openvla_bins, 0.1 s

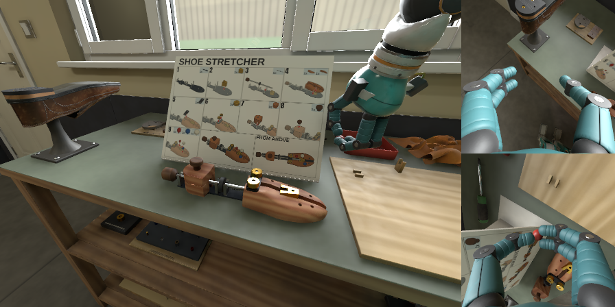R 226 -29 372, -2 64 77, 18 76 -62, 5, tips 0 -14 130, 12 9 132, -12 8 132. L -395 -126 231, -23 43 87, 93 -17 33, 69, tips 0 44 145, 12 -43 147, -12 -43 147. Base. Head -7 28. Camera 255, 0 -89 -46

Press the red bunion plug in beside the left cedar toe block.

110 132 125 113 122 124 0 128 128 128 128 128 128 128 128 128 128 128 128 128 128 128 141 128 128 128 128 128 128 128 128 128 128 128 128 128 128
